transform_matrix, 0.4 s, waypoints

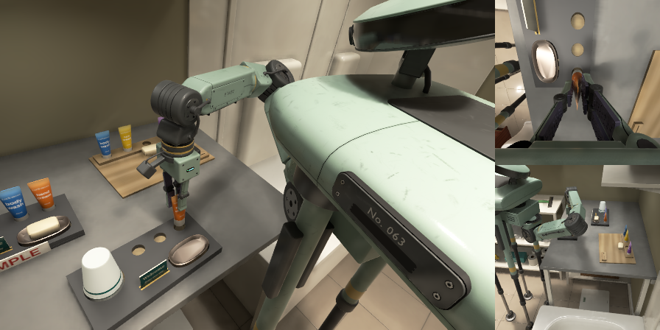R 367 272 951, 1 0 -100, 93 37 0, 14. Base. Camera -92 371 1408, 70 -41 -58, -40 -90 14
matrix: -0.374 0.928 0.005 0.367 0.928 0.374 -0.004 0.272 -0.006 0.003 -1.000 0.951; gripper: 0.014
base: 0.000 0.000 0.000

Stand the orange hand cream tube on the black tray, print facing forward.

matrix: -0.373 0.928 -0.003 0.367 0.928 0.373 -0.002 0.273 -0.001 -0.003 -1.000 0.948; gripper: 0.010
